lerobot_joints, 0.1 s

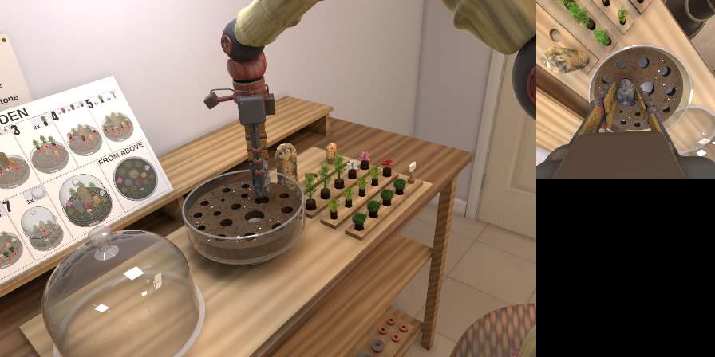R joints 30 26 19 76 0 60 125, 607 -329 175, -1 0 -100, -43 90 1, 39. Torso joints 247. Camera 223 422 644, 38 -77 -51, -92 -39 -9
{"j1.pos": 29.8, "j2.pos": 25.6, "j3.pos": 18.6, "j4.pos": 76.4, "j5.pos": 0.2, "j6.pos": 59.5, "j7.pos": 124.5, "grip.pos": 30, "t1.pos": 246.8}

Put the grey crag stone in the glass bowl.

{"j1.pos": 29.8, "j2.pos": 25.4, "j3.pos": 18.9, "j4.pos": 76.8, "j5.pos": 0.2, "j6.pos": 58.6, "j7.pos": 126.6, "grip.pos": 21, "t1.pos": 246.8}
